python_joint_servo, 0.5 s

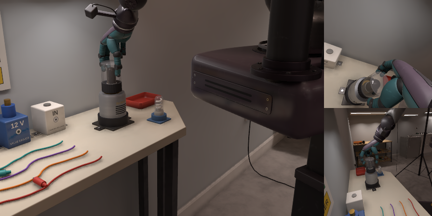R joints -31 40 -18 106 -39 0 59, 576 142 168, 0 1 -100, 100 3 0, 64, tips 15 7 124, 24 86 125, 6 86 125, -10 40 66, -21 39 59. Torso joints 773. Camera -376 526 386, 82 -48 -31, -50 -86 0
arm.servo_j([-0.538, 0.697, -0.307, 1.853, -0.683, -0.002, 1.021])
arm.gripper.move(0.064)
arm.move_thumb(0.015, 0.007, 0.124)
arm.move_index(0.024, 0.086, 0.125)
arm.move_middle(0.006, 0.086, 0.125)
arm.move_ring(-0.010, 0.040, 0.066)
arm.move_little(-0.021, 0.039, 0.059)
torso.move(0.773)

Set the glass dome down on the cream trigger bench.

arm.servo_j([-0.864, 0.908, -0.571, 1.543, -0.300, 0.768, 1.740])
arm.move_index(0.023, 0.086, 0.125)
arm.move_middle(0.006, 0.087, 0.125)
arm.move_ring(-0.010, 0.041, 0.066)
